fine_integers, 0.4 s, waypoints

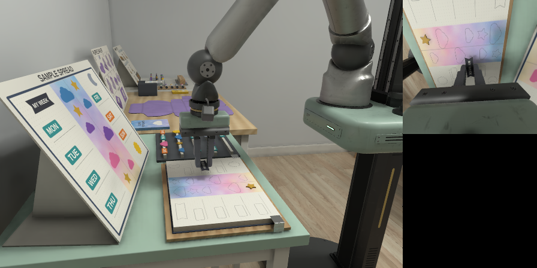R 518 216 61, 0 0 -100, 100 4 0, 17. Base. Camera 602 855 356, -11 -94 -33, -99 12 1
51833,21609,6125,21705,22692,-34,1718,0,0,0

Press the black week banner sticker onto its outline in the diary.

55968,31024,6082,21672,22705,58,1300,0,3,0
